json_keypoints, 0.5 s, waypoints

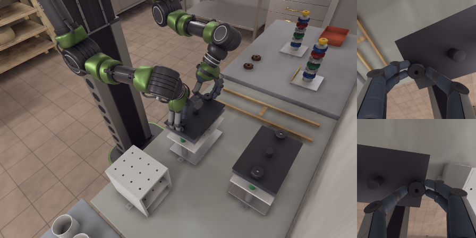R 497 -116 210, 1 -2 -100, 24 -97 2, 33, tips 0 -26 144, 12 24 146, -12 25 146. L 495 53 209, 1 0 -100, -45 -89 -1, 31, tips 0 26 144, 12 -22 145, -12 -23 146. Base. Camera 870 -501 800, -48 48 -73, 77 63 -9
{"right": {"points": [495.8, -114.3, 330.1, 490.5, -90.4, 209.7, 503.1, -142.2, 210.6], "thumb": [0.0, -25.9, 144.3], "index": [11.5, 24.2, 145.9], "middle": [-11.5, 24.6, 146.1]}, "left": {"points": [493.6, 52.8, 328.7, 483.6, 30.1, 208.6, 506.5, 75.5, 208.9], "thumb": [0.0, 25.5, 144.0], "index": [11.5, -21.8, 145.3], "middle": [-11.5, -23.1, 145.8]}, "base": [0.0, 0.0, 0.000]}

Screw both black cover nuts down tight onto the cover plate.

{"right": {"points": [495.5, -114.2, 331.6, 482.4, -91.4, 211.3, 509.6, -139.0, 211.8], "thumb": [0.0, -26.6, 145.1], "index": [11.5, 25.8, 145.9], "middle": [-11.5, 25.2, 146.1]}, "left": {"points": [495.2, 52.5, 329.7, 513.2, 35.0, 209.7, 477.9, 71.5, 209.8], "thumb": [0.0, 24.3, 143.8], "index": [11.5, -21.9, 145.3], "middle": [-11.5, -23.0, 145.6]}, "base": [0.3, -0.1, 0.000]}
